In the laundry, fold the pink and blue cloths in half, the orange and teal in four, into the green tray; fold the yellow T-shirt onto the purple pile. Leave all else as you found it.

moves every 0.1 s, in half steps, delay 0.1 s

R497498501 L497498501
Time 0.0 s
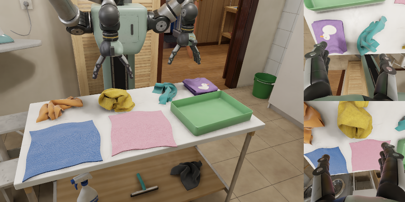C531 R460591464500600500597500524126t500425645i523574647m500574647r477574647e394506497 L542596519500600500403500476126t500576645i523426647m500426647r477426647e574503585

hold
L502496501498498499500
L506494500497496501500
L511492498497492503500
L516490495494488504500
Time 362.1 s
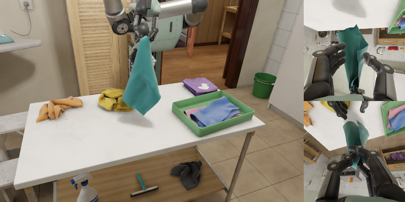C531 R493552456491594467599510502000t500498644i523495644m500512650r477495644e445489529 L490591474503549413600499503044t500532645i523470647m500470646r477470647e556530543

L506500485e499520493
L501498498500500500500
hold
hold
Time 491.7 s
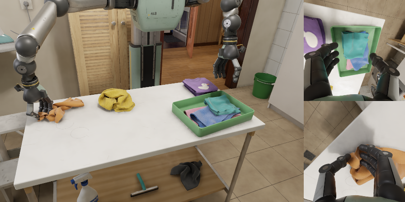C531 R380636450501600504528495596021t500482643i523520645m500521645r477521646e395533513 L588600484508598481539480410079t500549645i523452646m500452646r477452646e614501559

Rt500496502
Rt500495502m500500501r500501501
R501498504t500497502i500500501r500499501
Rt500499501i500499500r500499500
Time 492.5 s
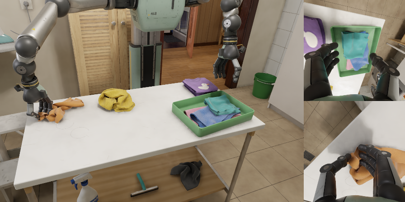C531 R380636450501600506528494596016t500485642i523517645m500518645r477518646e396533512 L588600484508598481539480410079t500549645i523452646m500452646r477452646e614501559

Rt500505499
Rt500502500r500498500
Rt500499502i500500501m500500501
R502496502t500497502r500500501
Rt500496502m500501501
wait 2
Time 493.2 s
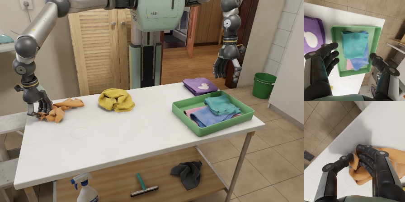C531 R380636450501600506528494596010t500488643i523514646m500516646r477514646e396533512 L588600484508598481539480410079t500549645i523452646m500452646r477452646e614501559

Rt500497501
Ri500501500r500501500
Rt500497502i500501501
Rt500496502m500500501r500501501
Rm500499501
Rt500498501i500499500r500499500
Rr500499500
Rt500503499i500497499m500498499r500497499
Rt500508497i500495498m500495498r500495498
Rt500510496i500494498m500494498r500494498
Rt500509496m500495498r500495498
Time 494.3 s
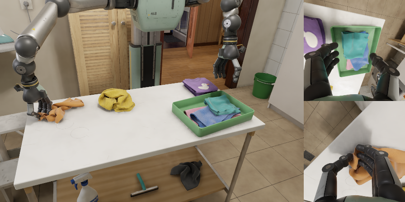C531 R380636450501600506528494596007t500489643i523513646m500513646r477513646e396533512 L588600484508598481539480410079t500549645i523452646m500452646r477452646e614501559

Ri500497499m500496499r500496499
Ri500498500
Rt500505499i500498500
Rr500498500
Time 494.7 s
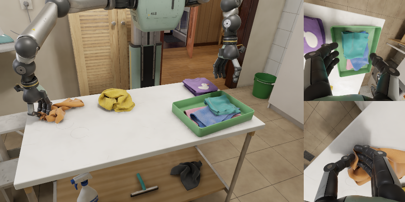C531 R380636450501600506528494596000t500494641i523508644m500511645r477508644e396533512 L588600484508598481539480410079t500549645i523452646m500452646r477452646e614501559

Rm500495499
Rt500505498i500498500r500498500
Rt500506497m500493498r500498499
hold
Ri500499500r500498500
Rr500498500
hold
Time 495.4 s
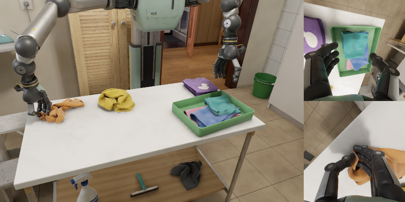C531 R380636450501600506528494596000t500495642i523505645m500512646r477506645e396533512 L588600484508598481539480410079t500549645i523452646m500452646r477452646e614501559

R501492504i500499500
R501486504
R503482504498500500500
R503476504496500501500
R501474504496500501500
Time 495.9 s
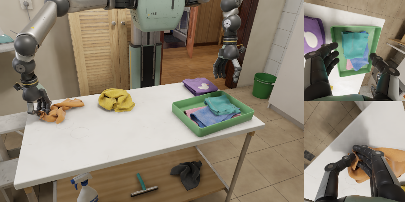C531 R380634450501600505528495596000t500495642i523505645m500512646r477505645e395532513 L588600484508598481539480410079t500549645i523452646m500452646r477452646e614501559

R501474504496500501500t500507498
R501474504
R500474502498500500500m500492498
R502476502496500501500t500507497i500499500r500498500
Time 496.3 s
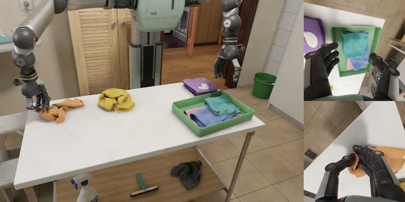C531 R380629450501600503528497596000t500495642i523505645m500512647r477505645e392530516 L588600484508598481539480410079t500549645i523452646m500452646r477452646e614501559

R503476504496500503500m500491497
R501478504i500498499m500490497
R501484504498500500500t500507496r500498499
hold
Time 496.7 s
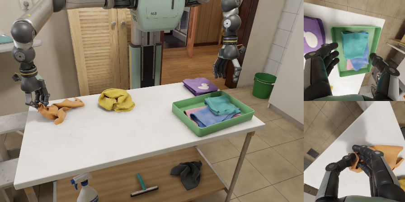C531 R380625450500600500528500596000t500495643i523504644m500512647r477504645e389528519 L588600484508598481539480410079t500549645i523452646m500452646r477452646e614501559

hold
R500496502
hold
R502494502 Li500501500m500500501r500501500
